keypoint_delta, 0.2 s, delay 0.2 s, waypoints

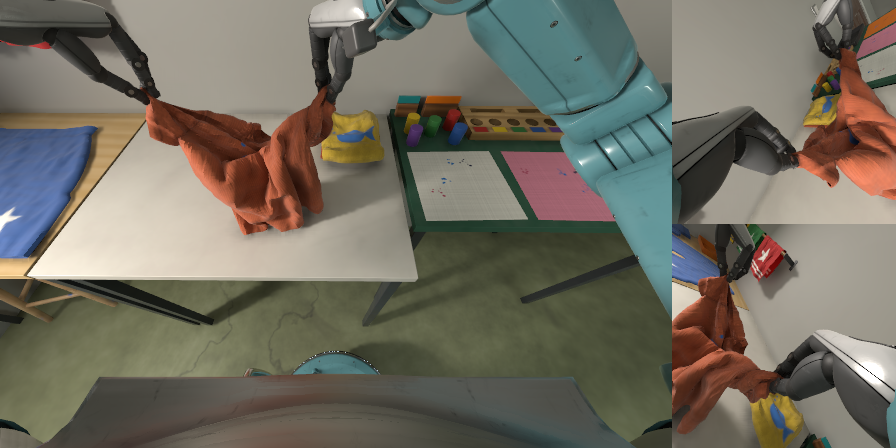R -13 181 365, -16 97 21, -59 -26 76, 0, tips 16 36 125, 22 51 126, 7 51 126. L -293 179 359, 15 97 21, -57 26 -78, 0, tips 16 -37 125, 21 -52 126, 4 -48 125. Base. Head 0 57. Camera 1257, 0 84 54, 100 0 0

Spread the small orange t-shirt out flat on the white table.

R501455499500501500500501500t503537482i496474487m498487492 L500455501499501496498502497t503463481i498524488m501511494 B500500500 E499500
